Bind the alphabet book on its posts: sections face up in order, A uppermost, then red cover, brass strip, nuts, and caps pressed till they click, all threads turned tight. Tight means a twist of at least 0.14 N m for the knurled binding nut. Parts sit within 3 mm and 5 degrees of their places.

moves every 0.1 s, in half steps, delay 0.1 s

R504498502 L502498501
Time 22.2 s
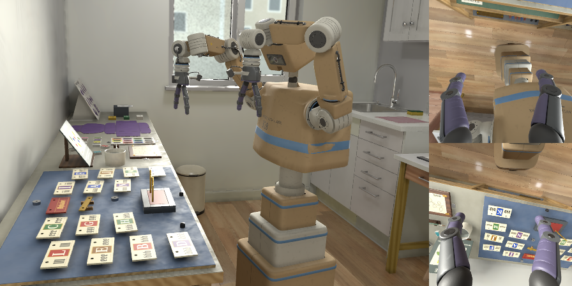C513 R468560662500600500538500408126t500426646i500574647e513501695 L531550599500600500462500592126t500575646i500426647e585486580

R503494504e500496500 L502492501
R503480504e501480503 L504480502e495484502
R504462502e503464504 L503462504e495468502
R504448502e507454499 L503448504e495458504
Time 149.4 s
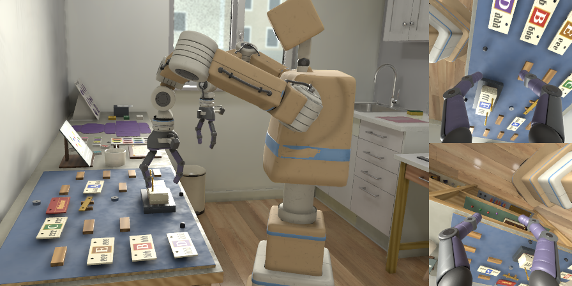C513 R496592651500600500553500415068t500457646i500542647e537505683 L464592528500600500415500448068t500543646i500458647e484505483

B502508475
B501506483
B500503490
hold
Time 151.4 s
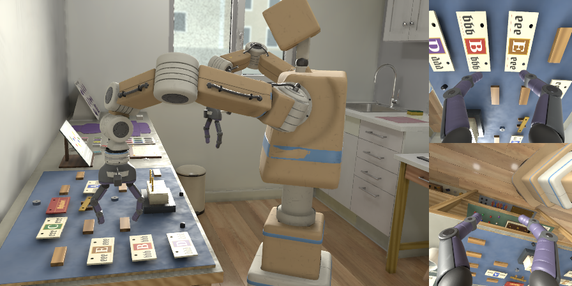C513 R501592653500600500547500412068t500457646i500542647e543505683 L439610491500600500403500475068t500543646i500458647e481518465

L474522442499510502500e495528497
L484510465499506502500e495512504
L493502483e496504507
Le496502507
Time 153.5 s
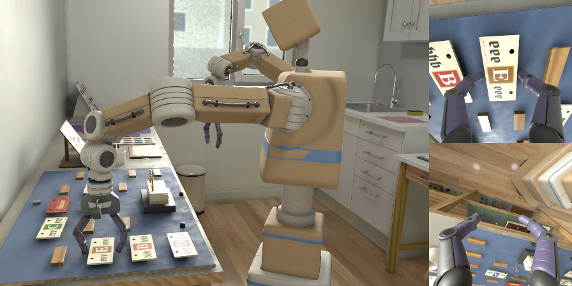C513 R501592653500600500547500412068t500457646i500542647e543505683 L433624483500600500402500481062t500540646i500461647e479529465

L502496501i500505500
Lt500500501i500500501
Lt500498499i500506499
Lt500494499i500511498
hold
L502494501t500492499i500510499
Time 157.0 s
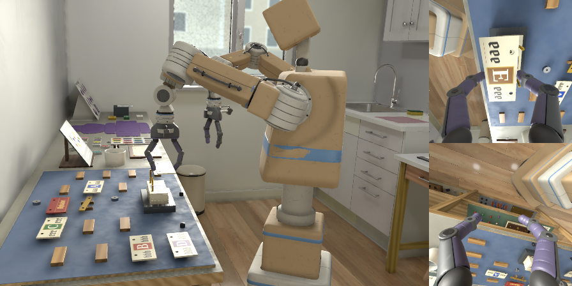C513 R501593654500600500547500412068t500457646i500542647e543505683 L462596573500600500403500478053t500536646i500466647e480510524

hold
hold
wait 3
L492502494
L480508492
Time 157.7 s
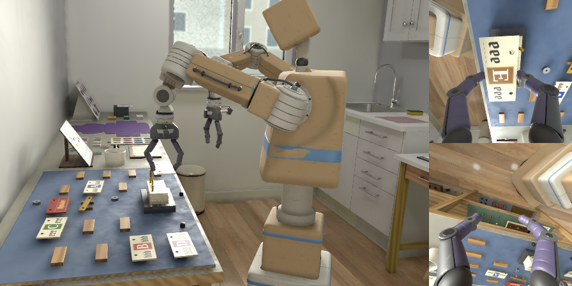C513 R501593654500600500547500412068t500457646i500542647e543505683 L461596573500600500403500478053t500536646i500466647e480510524

L475514492
L481518493
L492518494
L497514496
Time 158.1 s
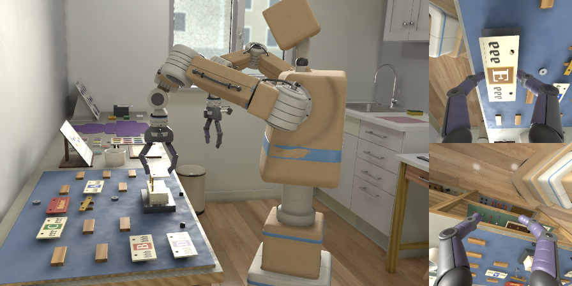C513 R501593654500600500547500412068t500457646i500542647e543505683 L456600572500600500403500478053t500536646i500466647e479513525

L502506496
hold
hold
L502506496
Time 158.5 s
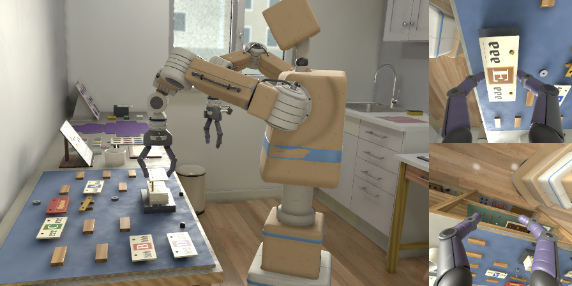C513 R501593654500600500547500412068t500457646i500542647e543505683 L456601571500600500403500478053t500536646i500466647e479514525

L502518496
L502530496
L502538496
L504532497
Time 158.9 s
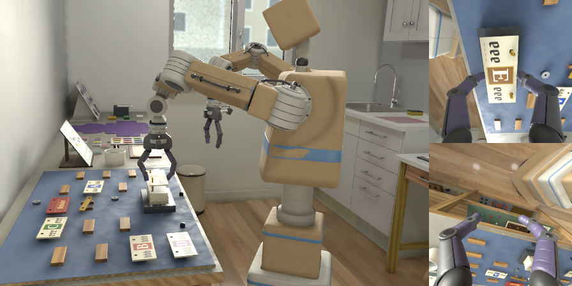C513 R501593654500600500547500412068t500457646i500542647e543505683 L456606571500600500403500478053t500536646i500466646e478518525

L504522497t500495499i500508499
L504510497t500498500i500503500
L502504496t500501500i500499500
Lt500503500i500497500
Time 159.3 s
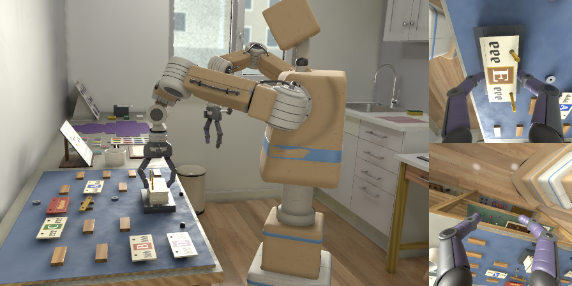C513 R501593654500600500547500412068t500457646i500542647e543505683 L456611572500600500403500478054t500537646i500466647e478520525

Lt500505500i500495500
Lt500506500i500493500
Lt500503500
Li500497500
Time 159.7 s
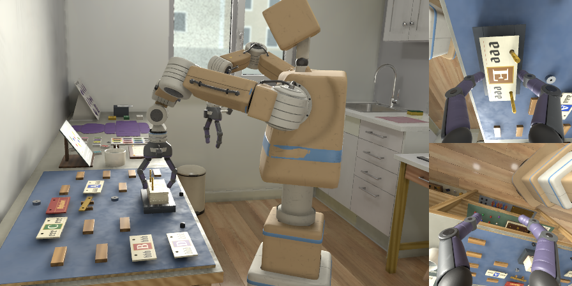C513 R501593654500600500547500412068t500457646i500542647e543505683 L456611571500600500403500478066t500542646i500460647e478520525

L502494496
L502482496
L502464496
L505434491
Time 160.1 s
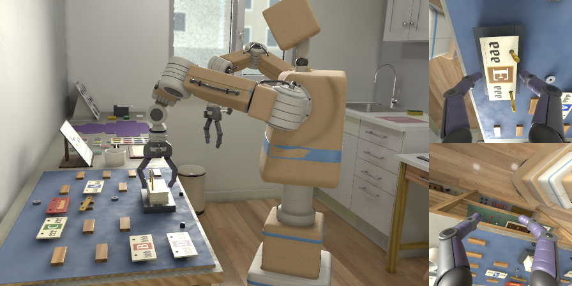C513 R501593654500600500547500412068t500457646i500542647e543505683 L456609571500600500403500478068t500543646i500458647e478518525

L509416482
L519430449e500448444
L530460416e495454414
L537486398e493468400
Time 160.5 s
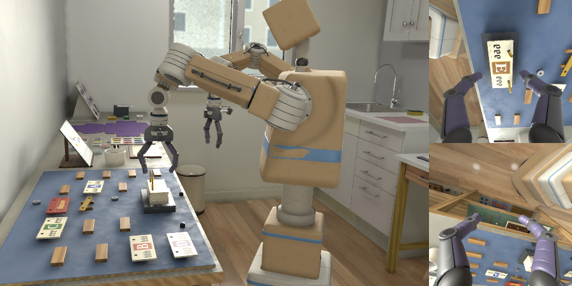C513 R501593654500600500547500412068t500457646i500542647e543505683 L459595565499600500403499478068t500543646i500458647e478507513

L539504394501498498500e495486401
L539516394
L539524398498498499500
L538530400498498499500
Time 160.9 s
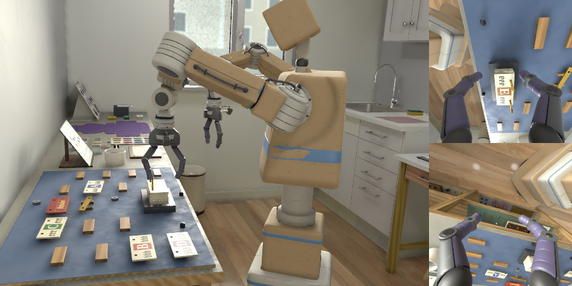C513 R501592654500600500547500412068t500457646i500542647e543505683 L466596543499600501403500477068t500543646i500458647e477506491

L538532400
L538534400
L537532402498498499500
L537532402
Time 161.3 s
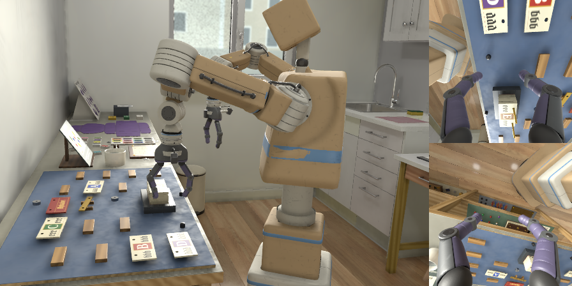C513 R501592653500600500547500412068t500457646i500542647e543505683 L473604522499600501403500476068t500543646i500458647e480511471

L538532400
L536532404500498500500
L532530411
L526522432
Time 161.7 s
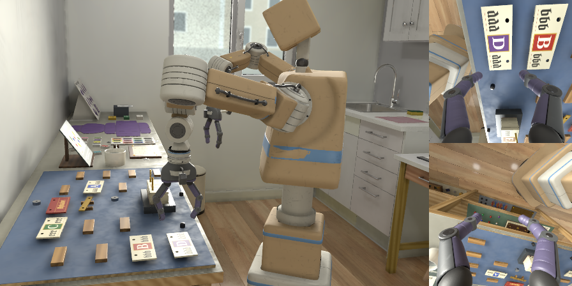C513 R501592653500600500547500412068t500457646i500542647e543505683 L480611502500600501403500474068t500543646i500458647e490520451

L517512457
L510504480498500499500
hold
hold
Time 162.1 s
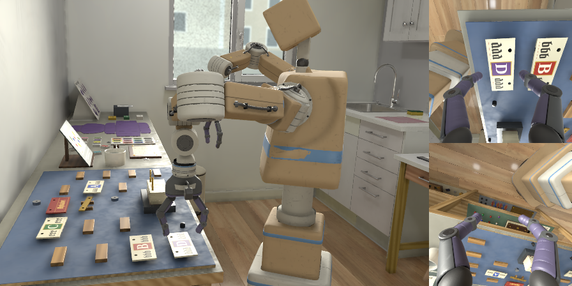C513 R501592653500600500547500412068t500457646i500542647e543505682 L483614493500600501403500474068t500543646i500458647e494523446

hold
hold
hold
L501496503
hold
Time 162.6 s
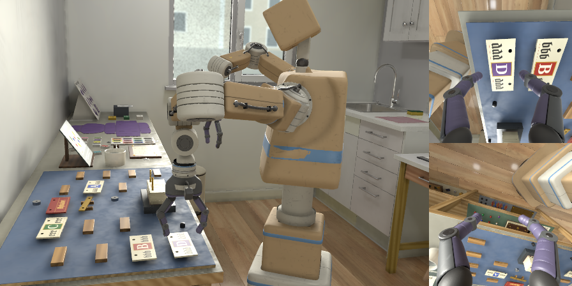C513 R501592653500600500547500412068t500457646i500542647e543505682 L483614493500600501403500474068t500543646i500458647e494523446

L503498504
hold
hold
L502496501
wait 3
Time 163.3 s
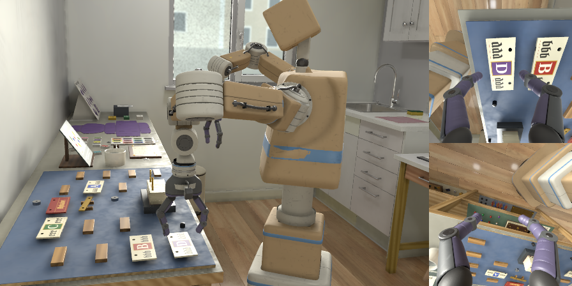C513 R501592653500600500547500412068t500457646i500542647e543505682 L483614494500600501403500474068t500543646i500458647e494523447

hold
L500506500
L499516502
L499530502
L497538501
L499534502499500502500
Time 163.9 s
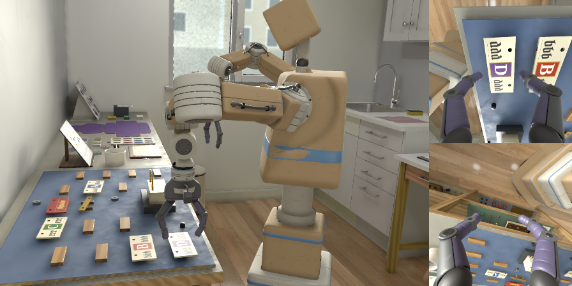C513 R501592653500600500547500412068t500457646i500542647e543505682 L482619494500600500403500474068t500543646i500458647e492526448

L499522502499500502500t500494500i500506500
L502510501t500499500i500502500
Lt500495499i500508499
L502498501t500495500i500505500
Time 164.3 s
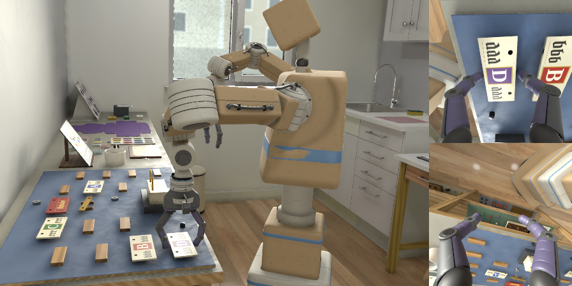C513 R501592653500600500547500412068t500457646i500542647e543505683 L482624494500600500403500474062t500540646i500461647e490527449

Li500505500
Lt500500501i500501500
Lt500497499i500506499
Lt500494499i500511498
hold
L502494501t500493499i500511499
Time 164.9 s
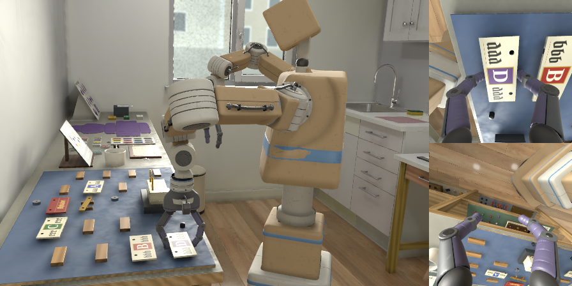C513 R501592653500600500547500412068t500457646i500542647e543505682 L481624494500600500403500474054t500536646i500466646e490527449

L502480501t500492499
L502464505
L494450533i500510498
L485442564
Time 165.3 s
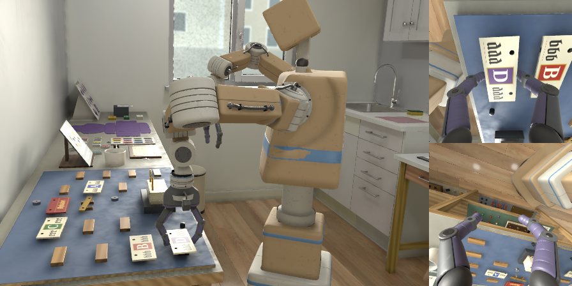C513 R501592653500600500547500412068t500457646i500542647e543505682 L481619495500600500403500474053t500536646i500466647e490524450

L478444587498502499500
L476450600
L476458603
L476456604502502501500e467462600
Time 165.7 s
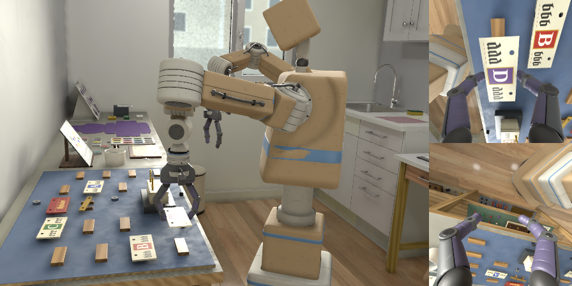C513 R501593654501600500547500412068t500457646i500542647e543505682 L476608514500600499403500475053t500536646i500466647e480515469

L476456604
L475458602
L475462602501502498500
L475464602
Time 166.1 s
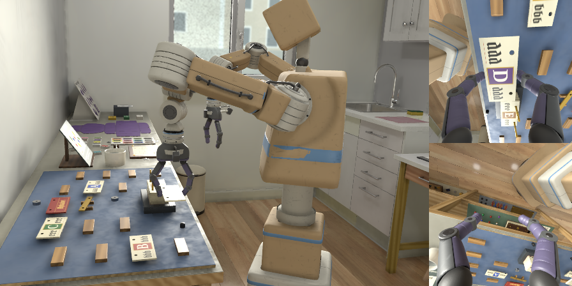C513 R501593654500600500547500412068t500457646i500542647e543505683 L471600536500600499403500476053t500536646i500466647e476509490

L474472603502502501500
L473480605
L474492603501502503500
L476500595
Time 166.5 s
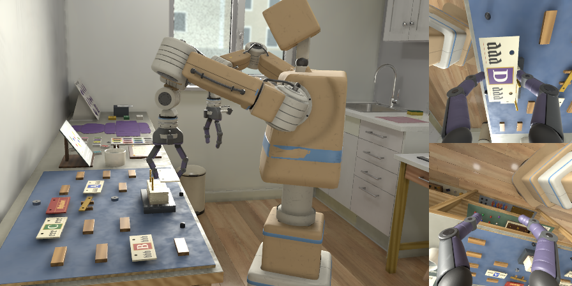C513 R501593654500600500547500412068t500457646i500542647e543505683 L465595559501600499403501477053t500536646i500466647e477508512

L480502573
L487504547
L493502521
L498500504502502501500
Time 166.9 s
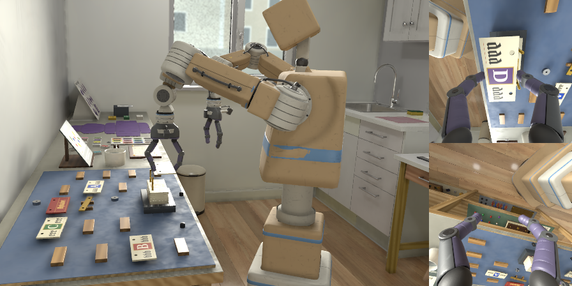C513 R501593654500600500547500412068t500457646i500542647e543505683 L462596573500600499403500478053t500536646i500466647e480510525

L500498496
L501498494502500501500
hold
hold
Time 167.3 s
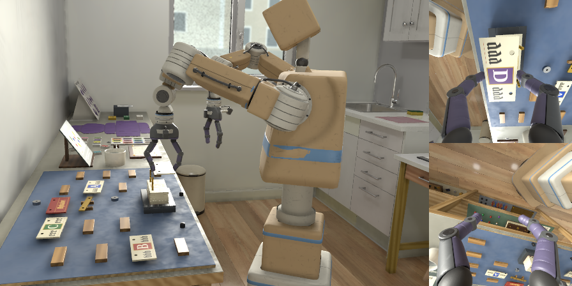C513 R501593654500600500547500412068t500457646i500542647e543505683 L461596573500600500402500478053t500536646i500466647e480510524

hold
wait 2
L501498494
hold
L503498495
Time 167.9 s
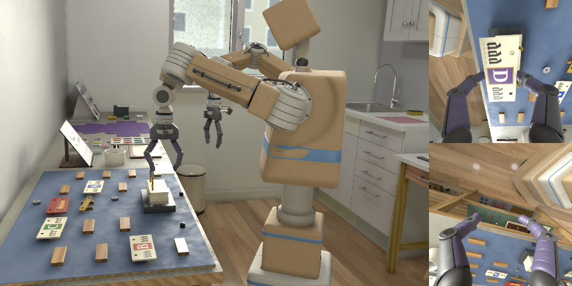C513 R501593654500600500547500412068t500457646i500542647e543505683 L461596573500600500402500478053t500536646i500466647e480510524

hold
hold
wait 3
L491502495
L480506492
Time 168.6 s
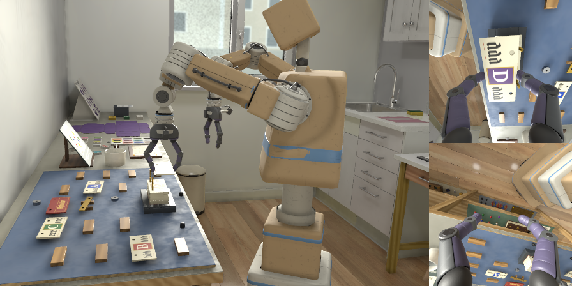C513 R501593654500600500547500412068t500457646i500542647e543505683 L460597573500600500402500478053t500536646i500466647e480511524

L478514491
L482518491
L490518493
L497514496
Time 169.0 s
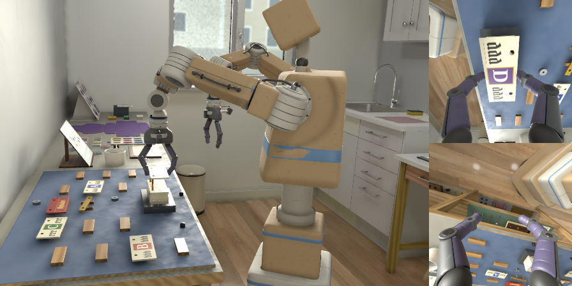C513 R501593654500600500547500412068t500457646i500542647e543505683 L456600571500600500402500478053t500536646i500466647e479513524

L502508496
hold
L504496497500498500500
Le504496509
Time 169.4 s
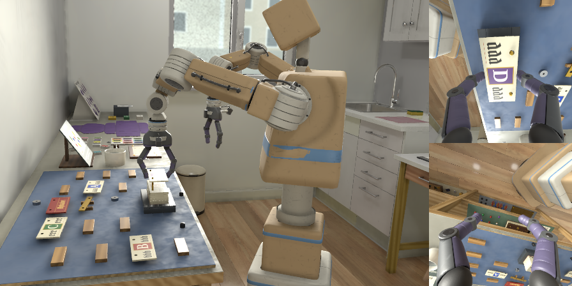C513 R501593654500600500547500412068t500457646i500542647e543505683 L456602571500600500403500478053t500536646i500466647e479514524

hold
L502498496
L502500496
L502506496
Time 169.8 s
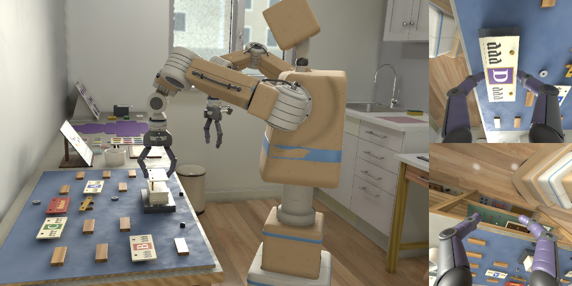C513 R501593654500600500547500412068t500457646i500542647e543505683 L456602571500600500403500477053t500536646i500466647e479513525

L502514496
L502526496
L502534496
L504530497
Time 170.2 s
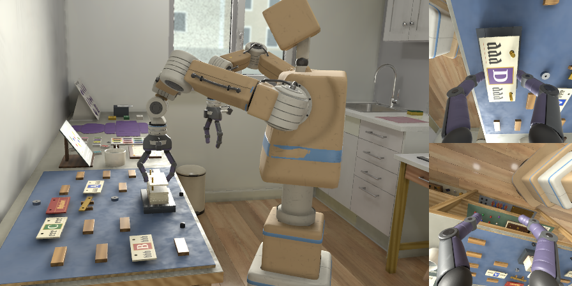C513 R501593654500600500547500412068t500457646i500542647e543505683 L456607571500600500403500477053t500536646i500466647e478517525

L502518496t500495499i500508499
L502508496t500498500i500503500
L502502496t500501500i500499500
Lt500503500i500497500
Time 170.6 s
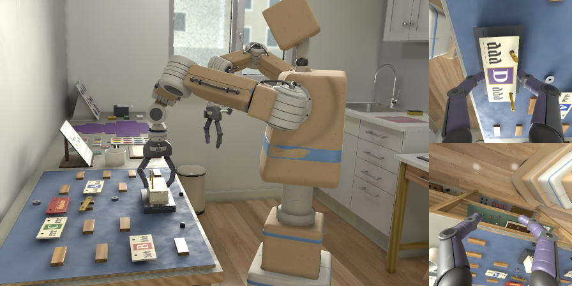C513 R501593654500600500547500412068t500457646i500542647e543505683 L456610571500600500403500477055t500537646i500465647e478519525

Lt500505500i500495500
Lt500507500i500493500
Lt500504500
Li500497500
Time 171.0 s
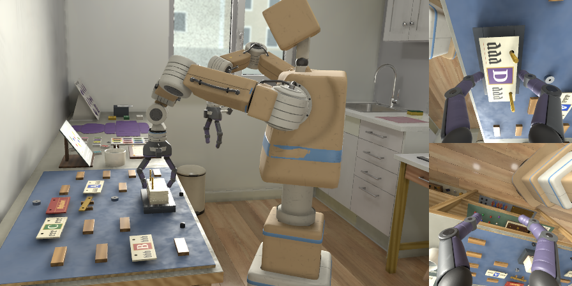C513 R501593654500600500547500412068t500457646i500542647e543505683 L456610571500600500403500477068t500543646i500459647e478519525

L503496499
L503482499
L502464496
L503438495
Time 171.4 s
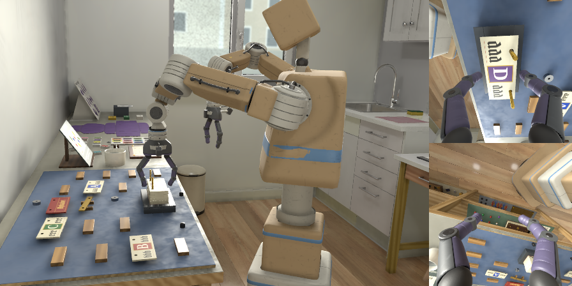C513 R501593654500600500547500412068t500457646i500542647e543505683 L456607571500600500403500477068t500543646i500458647e478517525

L503420495
L504430497
L502450496
L502474496
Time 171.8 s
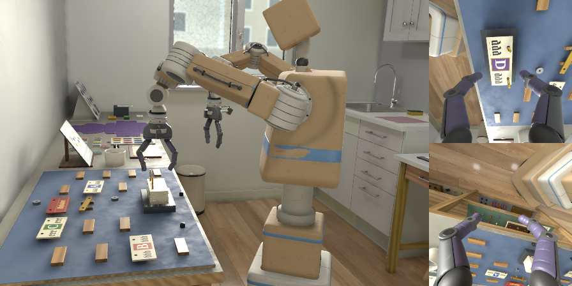C513 R501593654500600500547500412068t500457646i500542647e543505683 L456593571500600500403500477068t500543646i500458647e481509524

hold
hold
hold
B500500495
B499499481
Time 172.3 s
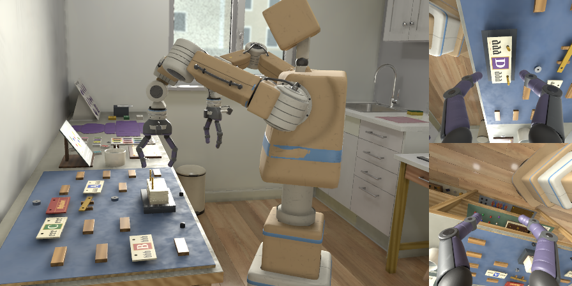C513 R501593654500600500547500412068t500457646i500542647e543505683 L456593572500600500403500478068t500543646i500458647e481508524

B497498463
B496497449
B496497440
B496497440
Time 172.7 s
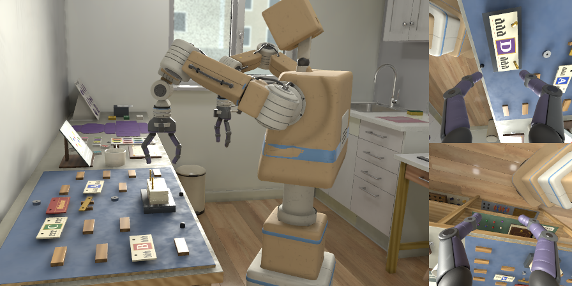C513 R516592663500600500534500406068t500457646i500542647e561505686 L460592588500600500400500491068t500543646i500458647e478508537

B496497447
B497498462
B499499479
B500500487
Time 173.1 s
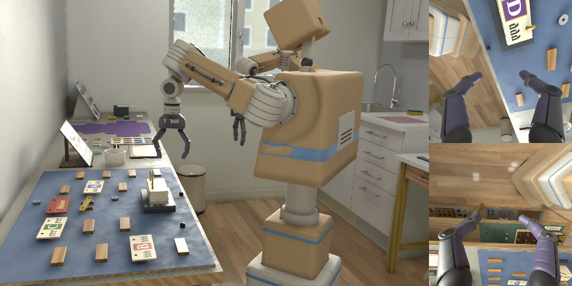C513 R530593670500600500523500403068t500457646i500542647e577505687 L465592601500600500400500503068t500543646i500458647e477508549

B501501477
B501502459
B502502446
B502502439
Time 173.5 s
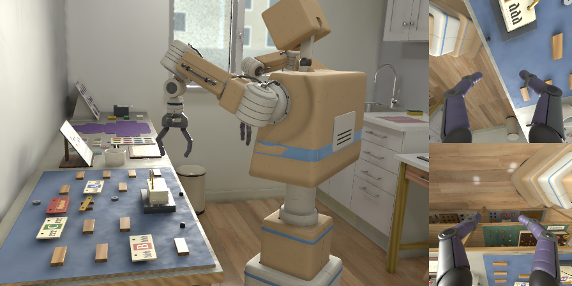C513 R540593673500600500513500401068t500457646i500542647e589505685 L469593612500600500401500513068t500543646i500458647e475508559

B502502441
B502502451
B501502466
B500501486
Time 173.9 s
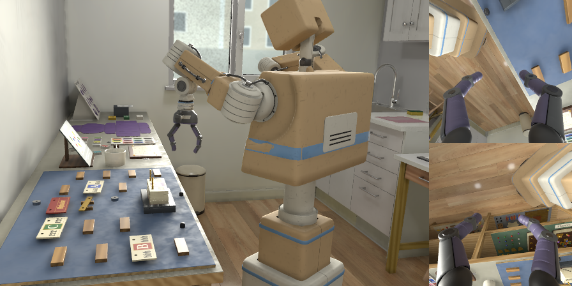C513 R555593677500600500498500400068t500457646i500542647e606505682 L476593626500600500404500527068t500543646i500458647e475508573

hold
hold
hold
L500498496
